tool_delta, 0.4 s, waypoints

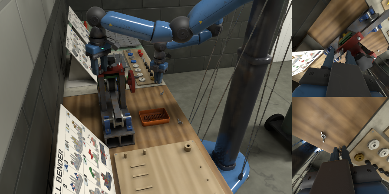R 82 702 1217, -1 100 0, -85 -1 52, 15. L -190 466 895, -5 100 4, 64 0 77, 38. Base. Camera 758, 1 56 83, 100 -1 0

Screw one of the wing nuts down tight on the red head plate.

R530543408493506493486 L484464499499502500500 B500500500
